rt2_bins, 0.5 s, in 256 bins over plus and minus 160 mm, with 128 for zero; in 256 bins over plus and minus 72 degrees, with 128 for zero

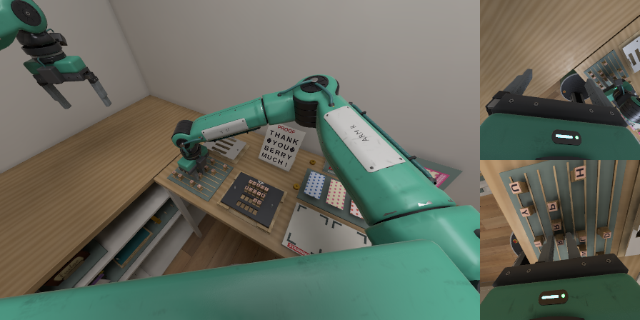R 533 113 25, 0 -1 -100, 80 -60 0, 25. L 644 413 298, 0 0 -100, 0 -100 0, 110. Camera 133 -6 562, 64 -8 -76, -12 -99 0

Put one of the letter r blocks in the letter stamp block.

0 128 128 133 128 128 128 236 128 128 128 128 128 128 0
